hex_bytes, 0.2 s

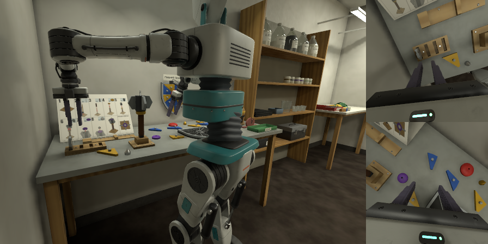R -69 191 1153, -33 92 19, 50 0 87, 78. L -503 187 779, 1 100 2, 94 -1 35, 29. Base. Camera 1100, 1 21 98, 100 -3 0

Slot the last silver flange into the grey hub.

80080080080080080064E8637169078137EB6BDC52800800800
